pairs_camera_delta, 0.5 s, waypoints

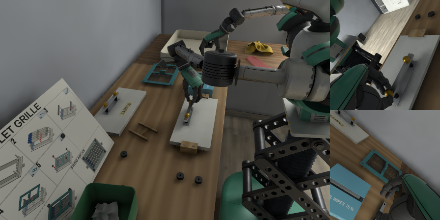R 229 -283 1248, 0 81 58, -97 -15 21, 34, tips 14 23 124, 24 71 126, 7 72 126, -10 40 66, -21 39 60. L 112 -43 1036, 1 81 59, -69 -42 59, 9, tips 17 -34 124, 24 -60 126, 6 -57 124, -10 -43 56, -22 -42 51. Camera 638, 0 -82 -57

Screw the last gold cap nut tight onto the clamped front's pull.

R: position x=+1 y=+0 z=+0 rotation rx=-0.1 ry=+0.0 rz=+0.0 grip=+1 thumb thumb_x=+0 thumb_y=+0 thumb_z=+0 index index_x=+0 index_y=+0 index_z=+0 middle middle_x=+0 middle_y=+0 middle_z=+0 ring ring_x=+0 ring_y=+0 ring_z=+0 little little_x=+0 little_y=+0 little_z=+0 | L: position x=+2 y=-1 z=+1 rotation rx=-0.6 ry=+16.8 rz=+12.4 grip=+7 thumb thumb_x=+1 thumb_y=+4 thumb_z=+0 index index_x=+0 index_y=-3 index_z=+0 middle middle_x=+0 middle_y=-3 middle_z=+0 ring ring_x=+0 ring_y=+0 ring_z=+0 little little_x=+0 little_y=+0 little_z=+0
